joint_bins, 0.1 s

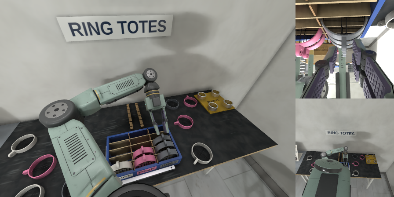R joints -38 96 86 106 32 105 -77, 504 -141 130, -79 -5 -61, 3 -100 5, 26. Torso joints 607. Base. Head -13 40. Camera 239 -19 546, 75 -17 -64, -22 -97 0

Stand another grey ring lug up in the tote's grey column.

134 140 130 121 123 131 139 55 129 128 128 128 128 128
